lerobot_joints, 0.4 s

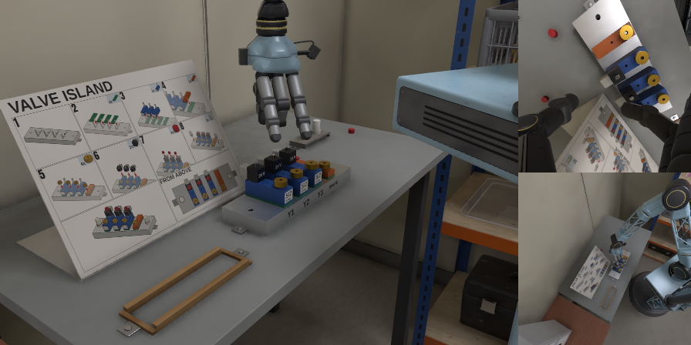R joints -1 35 37 125 -40 32 -104, 500 278 151, 0 1 -100, -99 14 0, 62, tips 0 -52 176, 30 123 159, 0 33 161, -30 125 157. Torso joints 550. Base. Camera -406 702 460, 84 -37 -39, -40 -91 -1
{"j1.pos": -1.0, "j2.pos": 34.9, "j3.pos": 37.1, "j4.pos": 125.0, "j5.pos": -39.7, "j6.pos": 32.1, "j7.pos": -104.2, "grip.pos": 41, "thumb_x.pos": 0.0, "thumb_y.pos": -52.0, "thumb_z.pos": 176.1, "index_x.pos": 30.3, "index_y.pos": 122.8, "index_z.pos": 158.8, "middle_x.pos": 0.0, "middle_y.pos": 33.0, "middle_z.pos": 161.5, "ring_x.pos": -30.3, "ring_y.pos": 124.6, "ring_z.pos": 157.0, "t1.pos": 549.7, "forward.pos": 0.0, "left.pos": 0.0, "turn_left.pos": 0.0}

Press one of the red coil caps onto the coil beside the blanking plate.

{"j1.pos": -0.1, "j2.pos": 34.6, "j3.pos": 33.6, "j4.pos": 123.9, "j5.pos": -36.8, "j6.pos": 31.3, "j7.pos": -97.3, "grip.pos": 25, "thumb_x.pos": 0.0, "thumb_y.pos": -34.3, "thumb_z.pos": 157.8, "index_x.pos": 30.3, "index_y.pos": 124.6, "index_z.pos": 157.1, "middle_x.pos": 0.0, "middle_y.pos": 25.2, "middle_z.pos": 159.6, "ring_x.pos": -30.3, "ring_y.pos": 124.7, "ring_z.pos": 156.9, "t1.pos": 549.7, "forward.pos": 0.2, "left.pos": 0.0, "turn_left.pos": 0.0}
